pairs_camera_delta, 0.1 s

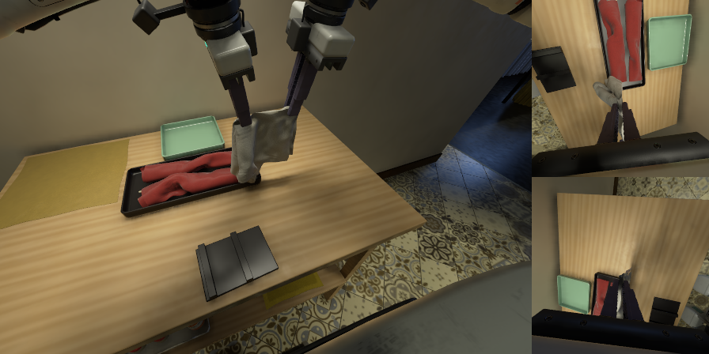R 58 -154 449, -18 56 81, 35 81 -48, 10. L -46 -125 423, 11 48 87, -35 -80 48, 10. Base. Head -20 46. Camera 435, 0 -70 -72

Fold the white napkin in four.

R: position x=-23 y=-11 z=+7 rotation rx=+2.9 ry=-1.1 rz=+0.7 grip=-4 | L: position x=-23 y=-10 z=+6 rotation rx=+2.8 ry=-0.8 rz=+0.8 grip=-4 | base forward=+0 left=+0 turn_left=+0.0
